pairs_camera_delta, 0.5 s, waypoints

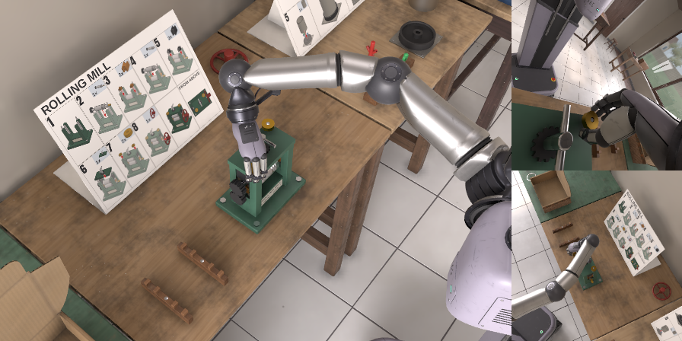R 0 -7 1304, 0 60 80, 27 77 -57, 34, tips 13 16 104, 18 63 106, 3 63 105, -11 63 102. Base. Camera 1241, 0 -59 -81

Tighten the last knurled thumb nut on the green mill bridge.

position x=+1 y=+0 z=+1 rotation rx=+0.8 ry=+0.4 rz=+0.3 grip=-10 thumb thumb_x=+0 thumb_y=+5 thumb_z=+0 index index_x=+0 index_y=-7 index_z=+0 middle middle_x=+0 middle_y=-5 middle_z=+0 ring ring_x=+0 ring_y=-5 ring_z=+0 | base forward=+0 left=+0 turn_left=+0.0
